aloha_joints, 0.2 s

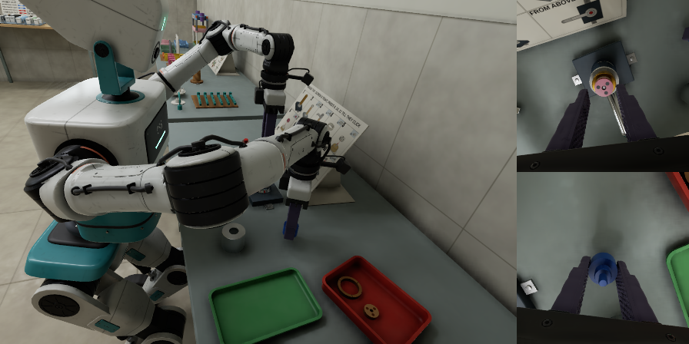R joints 116 30 -112 92 113 -82 71, 484 -139 45, 0 0 -100, -25 -97 0, 37. L joints 130 20 -104 88 127 -93 67, 425 63 173, 0 0 -100, 4 -100 0, 39. Torso joints 216. Base. Camera 329 -649 530, 10 84 -53, 99 -6 9
[2.264, 0.342, -1.813, 1.541, 2.213, -1.615, 1.167, 0.31, 2.033, 0.516, -1.949, 1.604, 1.969, -1.428, 1.236, 0.29, 0.216, 0.000, 0.000, 0.000]

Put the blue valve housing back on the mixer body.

[2.310, 0.401, -1.799, 1.607, 2.243, -1.639, 1.124, 0.46, 2.084, 0.440, -1.885, 1.555, 2.035, -1.505, 1.192, 0.21, 0.216, 0.000, 0.000, 0.000]
